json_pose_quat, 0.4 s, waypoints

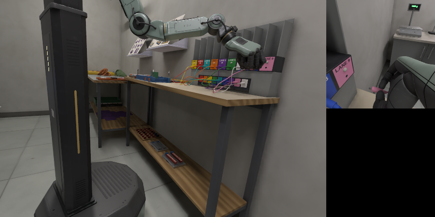R 478 -581 968, 49 -14 -86, -27 -96 0, 0, tips 22 42 128, 25 66 131, 8 53 77, -13 50 69. Base. Camera -312 -827 934, 69 69 -23, 72 -69 7
{"arm": {"position": [0.478, -0.581, 0.968], "rotation": [0.037, 0.955, -0.129, 0.264], "gripper": 0.000, "thumb": [0.022, 0.042, 0.128], "index": [0.025, 0.066, 0.131], "middle": [0.008, 0.053, 0.077], "ring": [-0.013, 0.050, 0.069]}, "base": [0.000, 0.000, 0.000]}

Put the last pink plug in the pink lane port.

{"arm": {"position": [0.509, -0.589, 0.980], "rotation": [0.037, 0.955, -0.126, 0.265], "gripper": 0.001, "thumb": [0.023, 0.045, 0.127], "index": [0.026, 0.063, 0.130], "middle": [0.008, 0.053, 0.076], "ring": [-0.013, 0.051, 0.068]}}
